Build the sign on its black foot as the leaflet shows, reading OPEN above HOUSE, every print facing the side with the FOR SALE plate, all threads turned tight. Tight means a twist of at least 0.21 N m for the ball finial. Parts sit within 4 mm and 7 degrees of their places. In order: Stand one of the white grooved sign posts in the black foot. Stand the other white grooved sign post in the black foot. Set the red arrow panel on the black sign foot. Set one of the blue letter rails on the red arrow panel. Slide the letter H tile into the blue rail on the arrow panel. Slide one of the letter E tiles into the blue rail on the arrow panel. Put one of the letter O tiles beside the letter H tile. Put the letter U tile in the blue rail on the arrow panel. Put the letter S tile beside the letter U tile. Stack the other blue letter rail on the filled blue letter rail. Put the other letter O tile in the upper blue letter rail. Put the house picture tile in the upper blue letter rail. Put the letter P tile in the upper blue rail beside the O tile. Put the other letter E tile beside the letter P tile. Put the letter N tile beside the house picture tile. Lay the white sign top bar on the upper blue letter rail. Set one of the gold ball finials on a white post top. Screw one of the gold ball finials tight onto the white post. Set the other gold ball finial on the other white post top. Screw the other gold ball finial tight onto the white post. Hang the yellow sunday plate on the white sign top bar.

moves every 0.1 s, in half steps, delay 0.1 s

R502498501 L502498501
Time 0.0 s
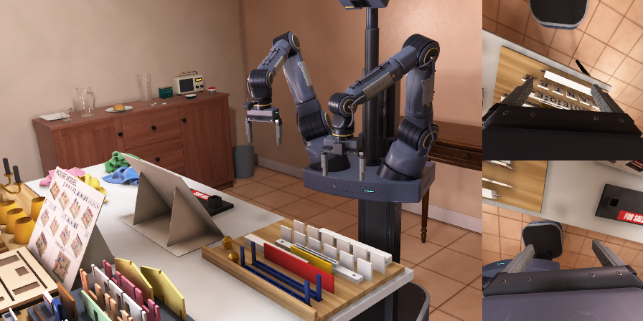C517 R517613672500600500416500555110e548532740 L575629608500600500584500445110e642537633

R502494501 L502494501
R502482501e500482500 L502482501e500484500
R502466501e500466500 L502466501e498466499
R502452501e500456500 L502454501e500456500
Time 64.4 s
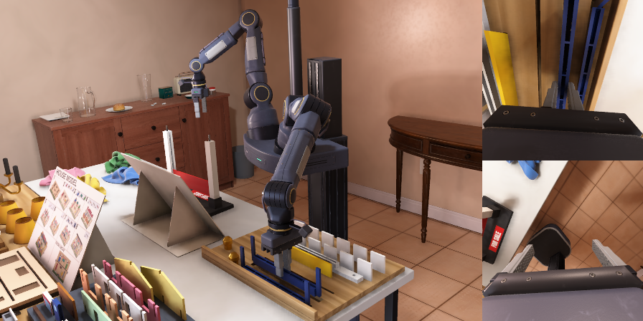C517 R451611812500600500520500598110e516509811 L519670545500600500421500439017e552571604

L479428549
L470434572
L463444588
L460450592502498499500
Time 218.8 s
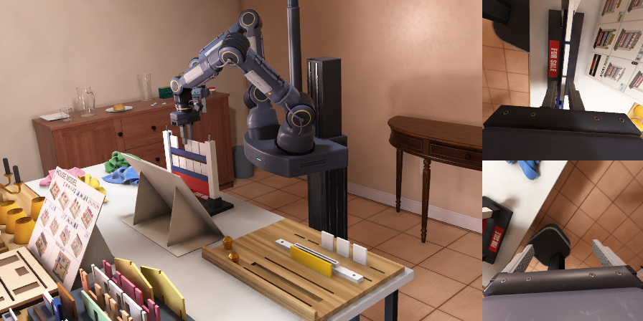C517 R451611813500600500520500598110e516509811 L443618714500600500425500434020e497527667

L504452459
L506470425
L506490405
L507506395
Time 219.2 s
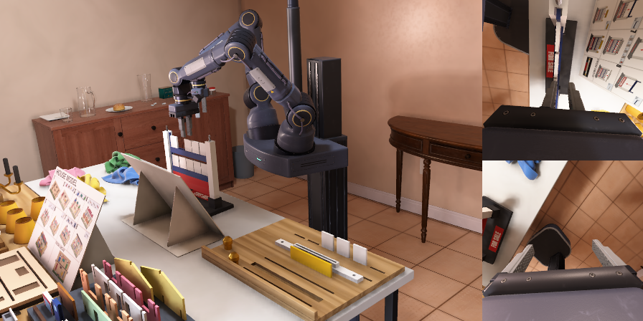C517 R451611813500600500520500598110e516509811 L443609703500600500425500434020e505523660

L512516392500502500500
L519520392
L531522400
L545524405
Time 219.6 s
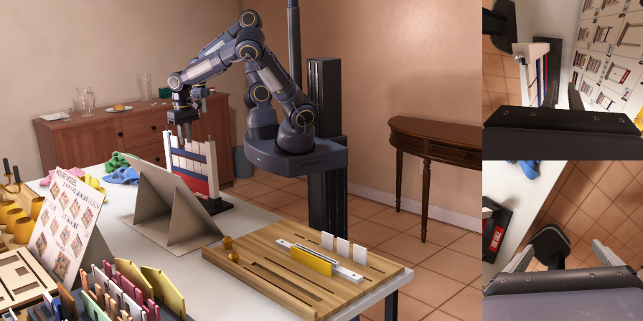C517 R451611813500600500520500598110e516509811 L446613680500600500424500435020e513523650

L555524411500502500500
L563524416
L568524418
L573524422
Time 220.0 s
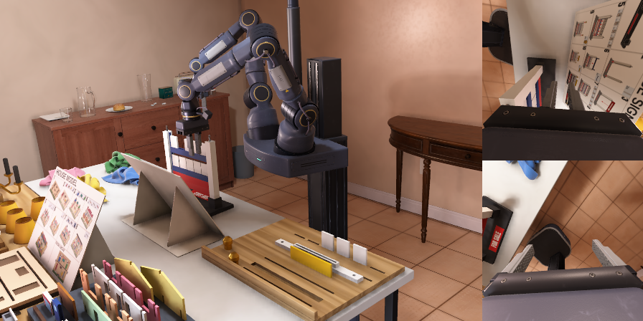C517 R451611813500600500520500598110e516509811 L458619661500600500423500436020e525520643

L575524425
L578524426500502500500
L578524431
L581524431
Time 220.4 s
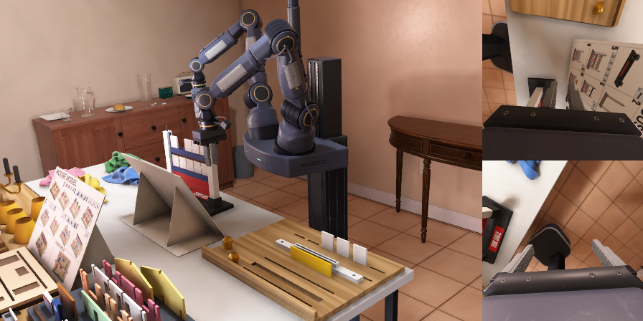C517 R451611813500600500520500598110e516509811 L474624644500600501423500436020e538518641

L583524432
L584524434
L585524435499502498500
L585524435
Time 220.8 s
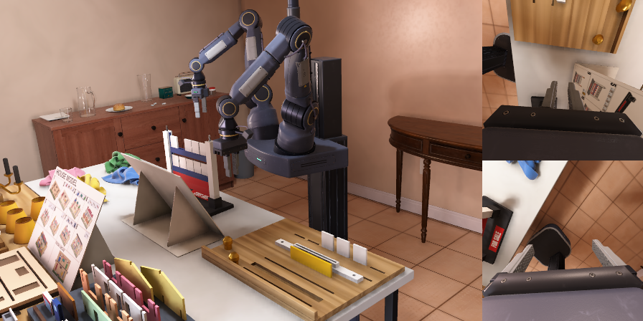C517 R451611812500600500520500598110e516509811 L491630630500600501423500437020e547517642

L586524437
L586524437
L586524437498502501500
L586524437
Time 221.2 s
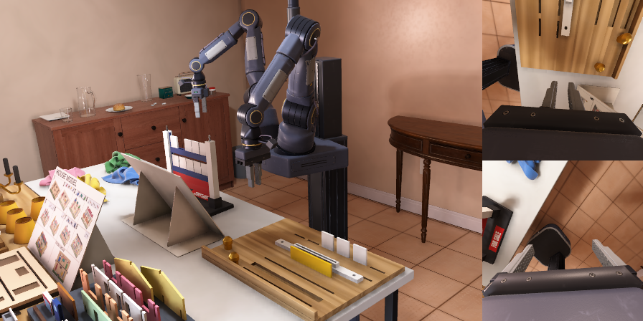C517 R451611812500600500520500598110e516509811 L510636616500600501422501437020e553517641

L587524439
L587524439e527516478
L587524439
L587524439500502500500
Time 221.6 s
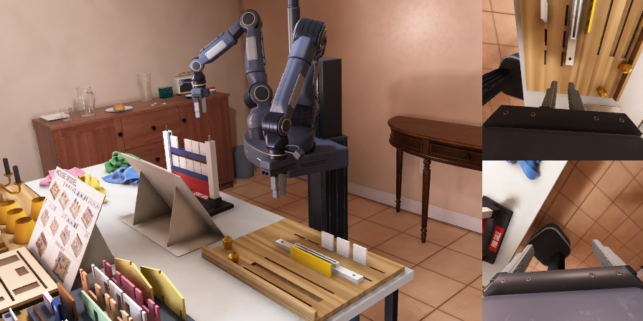C517 R451611812500600500520500598110e516509811 L528641602500600500422500438020e559520637

L585524440e539528471
L587524439e557536470
L585524440499500498500e564542471
L585526440e565546472
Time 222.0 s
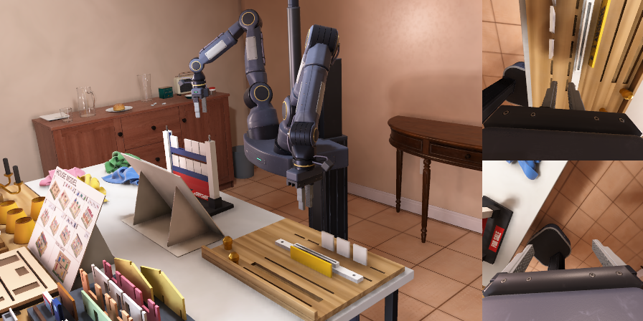C517 R451611812500600500520500598110e516509811 L547647589500600501421500439020e570527630

L582534442e563552473
L577542445498502501500e555556471
L560548459e539554471
L538554474
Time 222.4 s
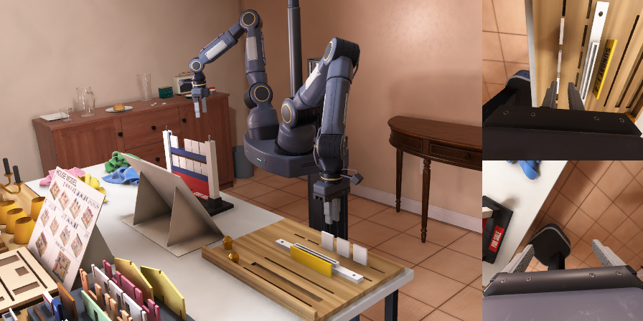C517 R451611812500600500520500598110e516509811 L564655576500600501420500439020e582539624

L516544488
L503528498
L499514503
hold
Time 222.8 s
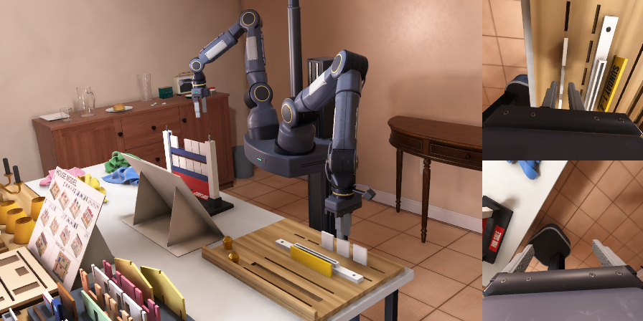C517 R451611812500600500520500598110e516509811 L567664574500600500420500439020e583545621

L500500500
hold
hold
L500504504
L498512505500498500500
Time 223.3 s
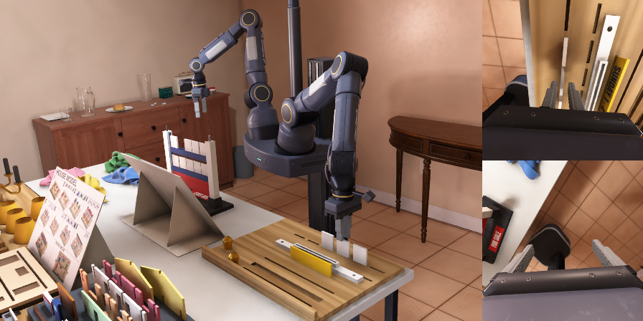C517 R451611812500600500520500598110e516509811 L567664573500600500420500439020e583545620

L498522505
L499532503
L501530502
L501522502
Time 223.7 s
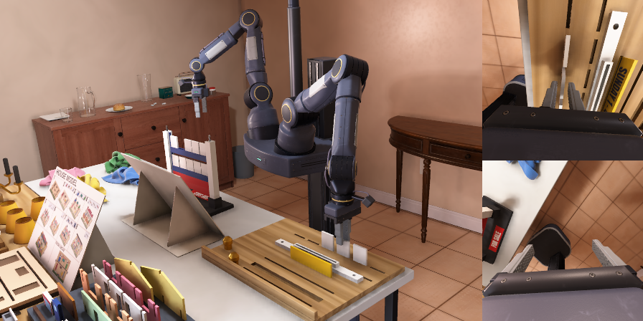C517 R451611812500600500520500598110e516509811 L567670574500600500421500439020e583549618

L499510503
L498504501
hold
L501498502499500498480
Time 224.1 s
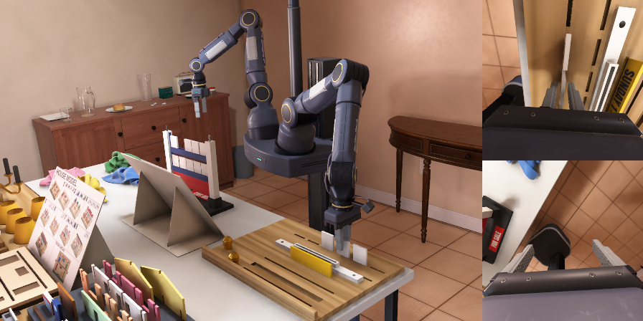C517 R451611812500600500520500598110e516509811 L567672574500600500421500439020e583550617

hold
hold
hold
hold
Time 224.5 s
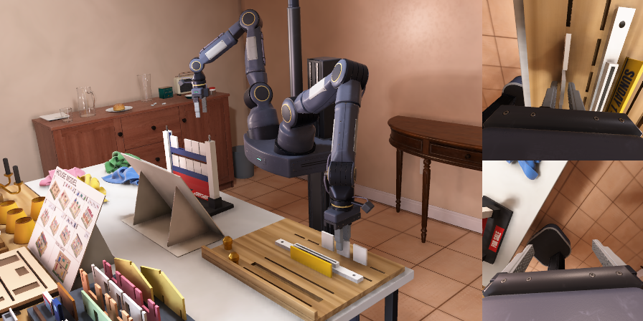C517 R451611812500600500520500598110e516509811 L567672574500600500421500439010e582550617

hold
hold
L500492500
L500482500
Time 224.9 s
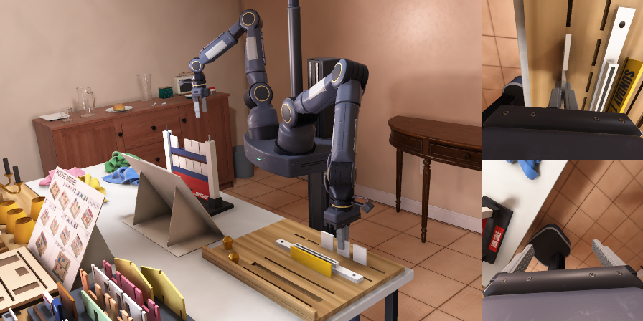C517 R451611812500600500520500598110e516509811 L567672574500600500421500439005e582550617

L501470502
L501460502
L499440503
L498424504
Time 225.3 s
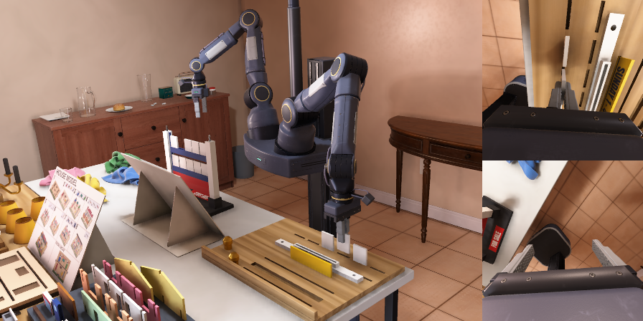C517 R451611812500600500520500598110e516509811 L567663574501600500421500439005e582544621

L479418516
L455426535
L433436547
L423452555
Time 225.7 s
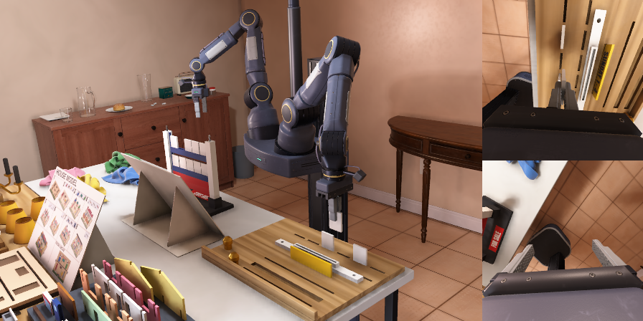C517 R451611812500600500520500598110e516509811 L559647580501600500421500439005e577531630

L416462562
L416466562
L415468562501498502500
L417470561
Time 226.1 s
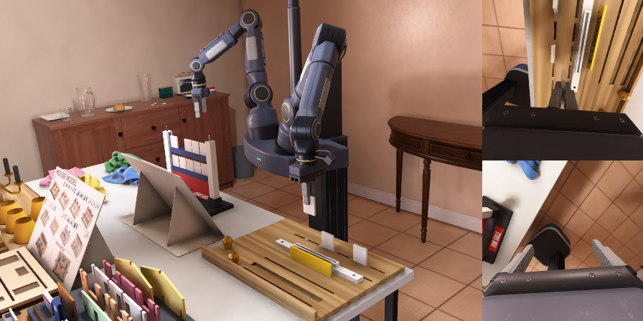C517 R451611812500600500520500598110e516509811 L540639593501600500421500438005e569522636

L417470561
L417470561
L415470565
L416470566500498500500
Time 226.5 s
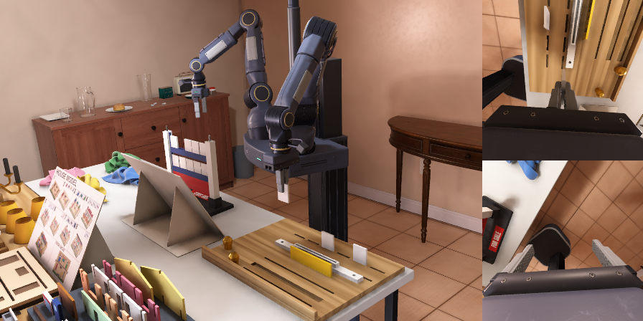C517 R451611812500600500520500598110e516509811 L522633607500600500421500438005e563517641

L420470566
L421468568
L424468569e486500496
L425470570503498501500
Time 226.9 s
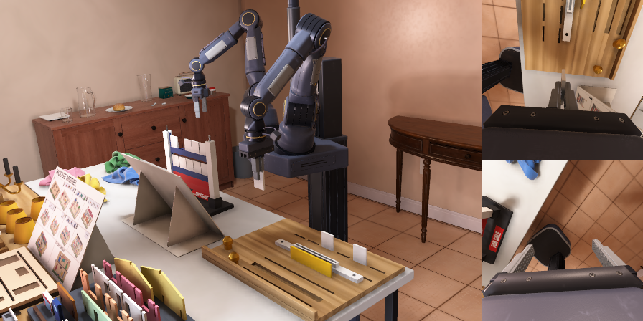C517 R451611813500600500520500598110e516509811 L504626622501600499422500437005e559516643

L426470572
L427470574
L429468577
L432468578
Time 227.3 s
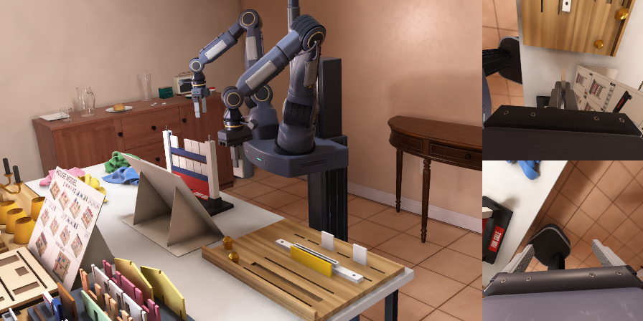C517 R451611812500600500520500598110e516509811 L488620638501600500423501437005e553517640

L434468581501498502500
L435470583
L438470586
L441468586e438518492
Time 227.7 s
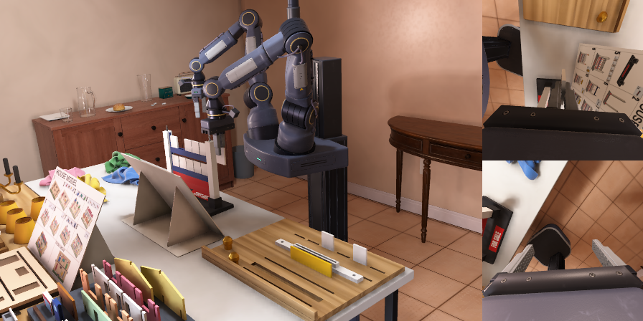C517 R451611812500600500520500598110e516509811 L474613656500600500423500436005e541520638

L444468584e435518495
L445470586500498500500e430516506
L447470590e427514516
L449470589e429514522
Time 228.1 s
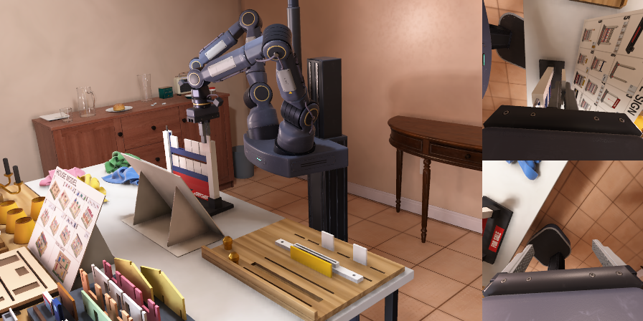C517 R451611813500600500520500598110e516509811 L461607675501600500424500435005e526523639

L452468589e429512529
L451468592e427514537
L451472592501498502500e426516544
L449476593
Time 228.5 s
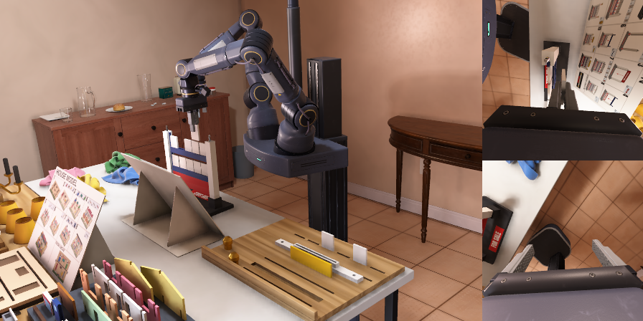C517 R451611813500600500520500598110e516509811 L450600695501600500424501435005e510526647

L449480593e432512566
L450486595e441504582
L453500591e449504589
L454516588e452512589
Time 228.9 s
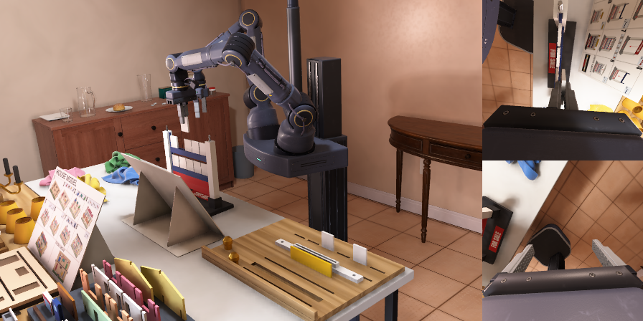C517 R451611813500600500520500598110e516509811 L439598715501600500424501434005e497528664

L467540560e463516565
L484558532e478512538
L494564510e484510521
L500558500e488510511
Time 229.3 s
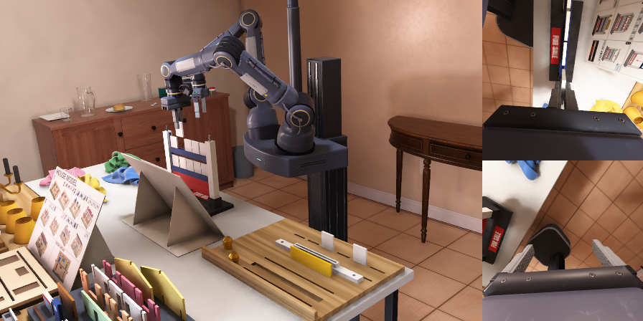C517 R451611813500600500520500598110e516509811 L434609724500600500425500434005e491531674

L503546498e491508508
L504530500
L504514500
L502504496
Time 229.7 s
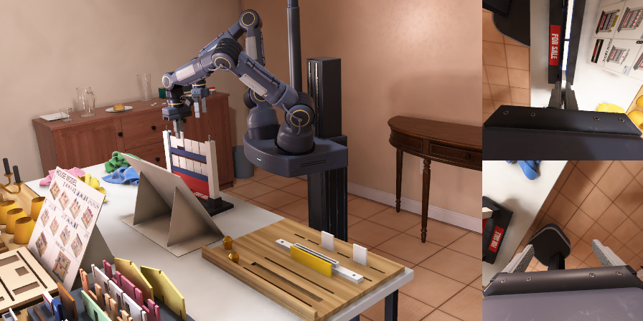C517 R451611813500600500520500598110e516509811 L434616725500600500424500434005e490532675

L502500496
hold
hold
L503500498
L505504497
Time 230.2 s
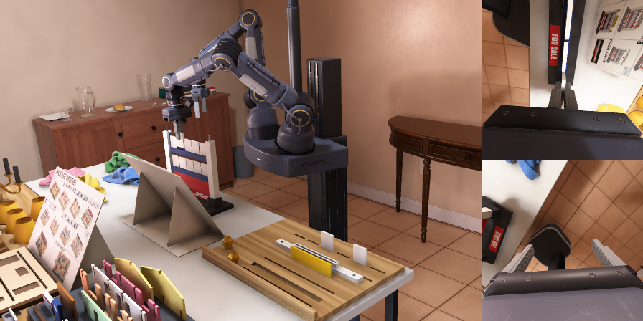C517 R451611813500600500520500598110e516509811 L434617724500600500424500434005e490532675

L505506497499500498500
L505508497
L503510498
L502510496
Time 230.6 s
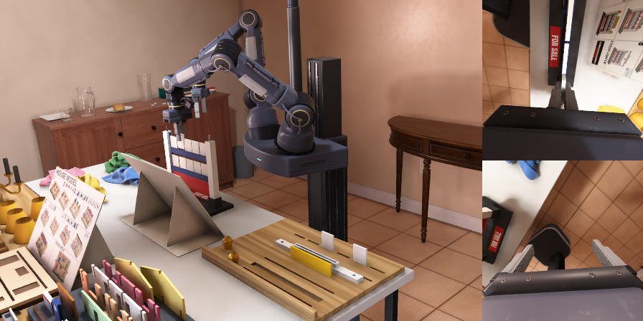C517 R451611813500600500520500598110e516509811 L434619724501600500424501434005e489533675

L503510498
L503510498
L503510498e499498507
L502508499
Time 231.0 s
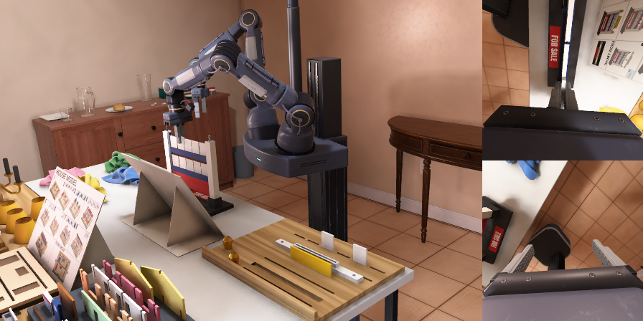C517 R451611813500600500520500598110e516509811 L435621724501600500425501434005e489533676

L503506501
L502506499
hold
hold
L502498499
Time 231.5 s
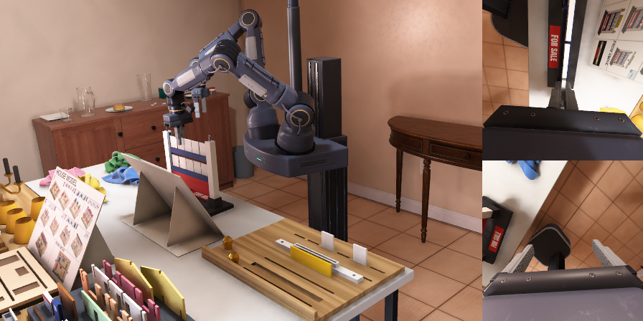C517 R451611813500600500520500598110e516509811 L434622724501600500424501434005e488533676

hold
hold
hold
L503498498500500500515
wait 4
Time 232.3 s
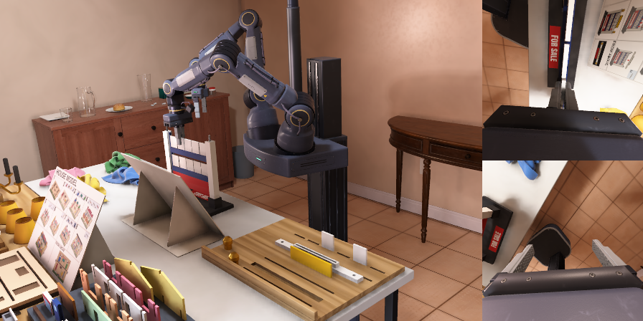C517 R451611813500600500520500598110e516509811 L434622724501600500424501434016e488533676

hold
hold
L502494499
L503486498
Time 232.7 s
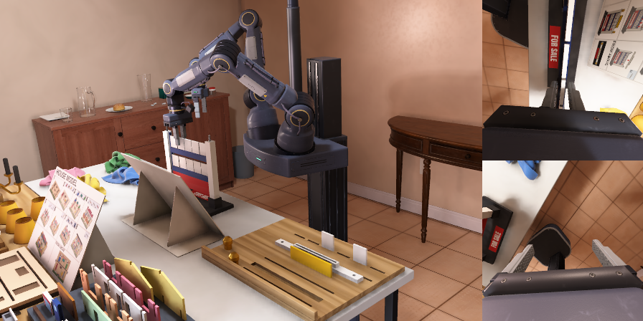C517 R451611813500600500520500598110e516509811 L434622724501600500424501434020e488533676

L503468498
L504446495
L508444477
L514454448
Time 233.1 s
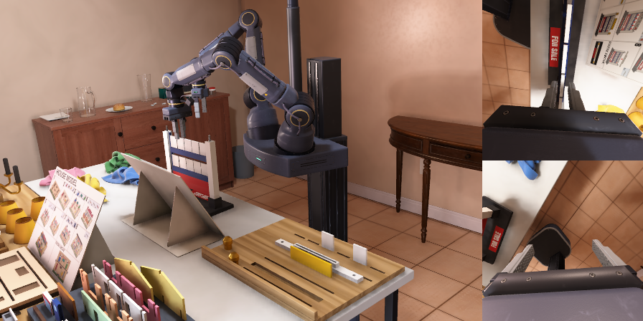C517 R451611813500600500520500598110e516509811 L435613722501600500424501435020e492530675

L519476420
L524498404
L529514396
L533522396
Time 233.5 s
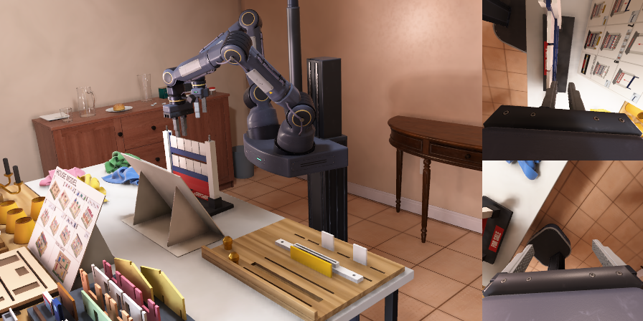C517 R451611813500600500520500598110e516509811 L439611702501600500425501434020e501525662

L541524403
L549524403498502501506
L554524409
L558526412
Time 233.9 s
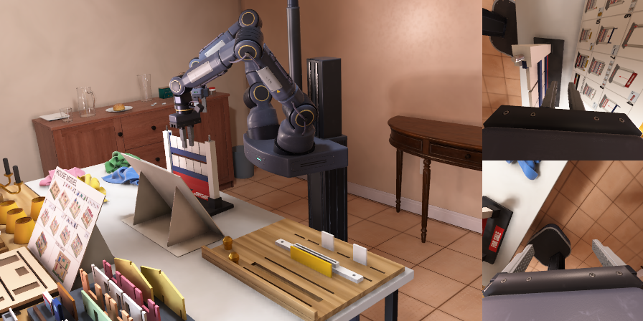C517 R451611813500600500520500598110e516509811 L449617682500600499424500435026e512522652

L563526412
L563526416
L564526418500502500500
L567526416
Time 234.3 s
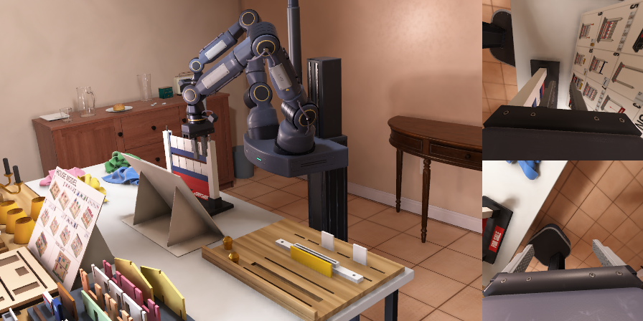C517 R451611813500600500520500598110e516509811 L462623663500600500423500436026e524520645

L566526419
L567526420
L569526419
L568524422500502500500
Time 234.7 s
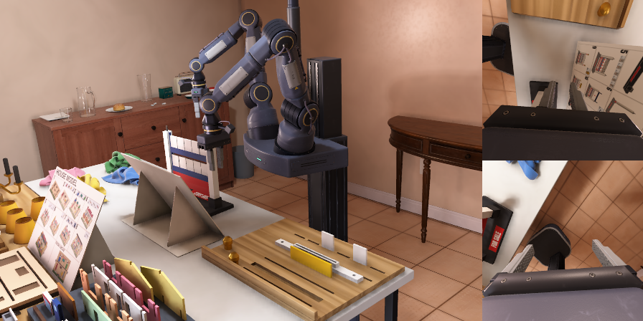C517 R451611813500600500520500598110e516509811 L476629645500600500423500436026e535518642

L570526421
L569526424
L573526422
L573526422
